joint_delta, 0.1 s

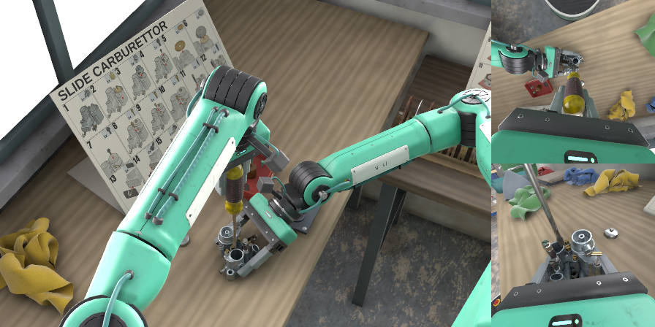R joints 65 52 -83 115 -91 24 -20, 561 -60 20, 29 84 -46, 94 -33 0, 75. L joints 107 10 -83 86 102 -99 -119, 556 -59 253, 8 -2 -100, 30 95 1, 31. Torso joints 505. Base. Camera 139 433 1053, 40 -51 -76, -79 -61 -1

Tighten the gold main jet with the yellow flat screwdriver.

R501500500500501501501490 L520490477490512495750469 B500500500
